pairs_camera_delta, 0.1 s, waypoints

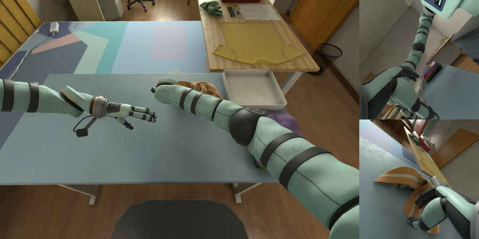R 22 -80 734, 6 50 87, 67 -66 34, 32, tips 12 17 104, 18 62 105, 3 61 106. L -125 13 526, 54 46 70, -84 30 45, 81, tips 12 10 103, 18 -89 104, 4 -90 105. Base. Head 0 50. Camera 1371, 0 -55 -83

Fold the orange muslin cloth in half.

R: position x=+1 y=+2 z=+3 rotation rx=-0.4 ry=-0.3 rz=-0.1 grip=+1 thumb thumb_x=+0 thumb_y=+0 thumb_z=+0 index index_x=+0 index_y=+1 index_z=+0 middle middle_x=+0 middle_y=+0 middle_z=+0 | L: position x=+0 y=+0 z=+0 rotation rx=+0.0 ry=-0.4 rz=-0.5 thumb thumb_x=+0 thumb_y=+0 thumb_z=+0 index index_x=+0 index_y=-1 index_z=+0 middle middle_x=+0 middle_y=+0 middle_z=+0 | base forward=+0 left=+1 turn_left=+0.0 | head pan=+0.1 tilt=-0.2
